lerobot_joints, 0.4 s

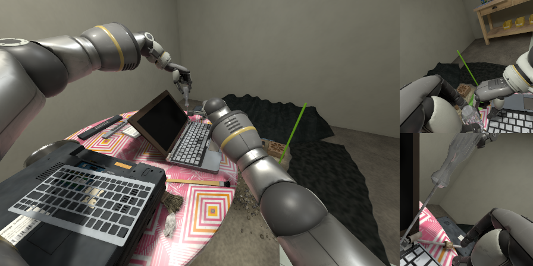R joints 114 -19 -46 47 9 -45 34, 916 237 66, 32 28 -90, 85 34 41, 7, tips 13 25 105, 13 53 106, 6 37 62, -8 34 55, -18 33 50. L joints -22 133 74 52 141 -69 -36, 874 301 191, -15 -30 -94, -77 63 -8, 8, tips 13 -24 104, 13 -51 105, 5 -38 52, -9 -36 47, -18 -35 43. Torso joints 5. Camera 413 35 386, 72 32 -61, 40 -91 0
{"right_j1.pos": 114.4, "right_j2.pos": -18.7, "right_j3.pos": -45.5, "right_j4.pos": 47.2, "right_j5.pos": 9.2, "right_j6.pos": -44.9, "right_j7.pos": 33.9, "right_grip.pos": 9, "right_thumb_x.pos": 12.7, "right_thumb_y.pos": 25.2, "right_thumb_z.pos": 104.6, "right_index_x.pos": 12.9, "right_index_y.pos": 53.1, "right_index_z.pos": 105.7, "right_middle_x.pos": 5.6, "right_middle_y.pos": 36.8, "right_middle_z.pos": 61.9, "right_ring_x.pos": -8.4, "right_ring_y.pos": 34.2, "right_ring_z.pos": 55.2, "right_little_x.pos": -18.1, "right_little_y.pos": 33.1, "right_little_z.pos": 50.1, "left_j1.pos": -21.9, "left_j2.pos": 133.5, "left_j3.pos": 73.8, "left_j4.pos": 51.9, "left_j5.pos": 140.6, "left_j6.pos": -69.0, "left_j7.pos": -36.4, "left_grip.pos": 10, "left_thumb_x.pos": 12.9, "left_thumb_y.pos": -24.5, "left_thumb_z.pos": 104.0, "left_index_x.pos": 13.1, "left_index_y.pos": -51.2, "left_index_z.pos": 105.4, "left_middle_x.pos": 5.5, "left_middle_y.pos": -38.3, "left_middle_z.pos": 52.3, "left_ring_x.pos": -8.7, "left_ring_y.pos": -36.1, "left_ring_z.pos": 47.2, "left_little_x.pos": -18.3, "left_little_y.pos": -34.7, "left_little_z.pos": 43.0, "t1.pos": 5.0}

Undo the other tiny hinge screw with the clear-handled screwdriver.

{"right_j1.pos": 114.4, "right_j2.pos": -18.7, "right_j3.pos": -45.5, "right_j4.pos": 47.3, "right_j5.pos": 9.1, "right_j6.pos": -45.0, "right_j7.pos": 33.9, "right_grip.pos": 9, "right_thumb_x.pos": 13.0, "right_thumb_y.pos": 25.8, "right_thumb_z.pos": 104.2, "right_index_x.pos": 12.7, "right_index_y.pos": 53.3, "right_index_z.pos": 105.8, "right_middle_x.pos": 5.6, "right_middle_y.pos": 36.7, "right_middle_z.pos": 61.9, "right_ring_x.pos": -8.4, "right_ring_y.pos": 34.2, "right_ring_z.pos": 55.2, "right_little_x.pos": -17.9, "right_little_y.pos": 33.2, "right_little_z.pos": 50.2, "left_j1.pos": -23.3, "left_j2.pos": 135.5, "left_j3.pos": 75.7, "left_j4.pos": 47.3, "left_j5.pos": 142.0, "left_j6.pos": -75.4, "left_j7.pos": -45.5, "left_grip.pos": 0, "left_thumb_x.pos": 13.1, "left_thumb_y.pos": -41.4, "left_thumb_z.pos": 99.0, "left_index_x.pos": 15.9, "left_index_y.pos": -33.6, "left_index_z.pos": 98.4, "left_middle_x.pos": 5.4, "left_middle_y.pos": -38.3, "left_middle_z.pos": 52.3, "left_ring_x.pos": -9.0, "left_ring_y.pos": -35.5, "left_ring_z.pos": 46.9, "left_little_x.pos": -17.8, "left_little_y.pos": -34.0, "left_little_z.pos": 43.8, "t1.pos": 5.0}
